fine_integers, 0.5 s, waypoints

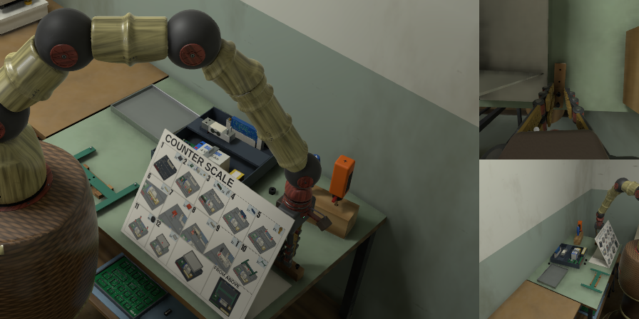R 309 -578 57, 0 0 -100, 96 -29 0, 22. Base. Camera -845 -790 1367, 72 22 -66, 36 -93 8
30868,-57800,5688,25227,18646,-27,2240,0,0,0

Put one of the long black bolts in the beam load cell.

30761,-57703,5607,25238,18655,-32,42,-7,-2,0
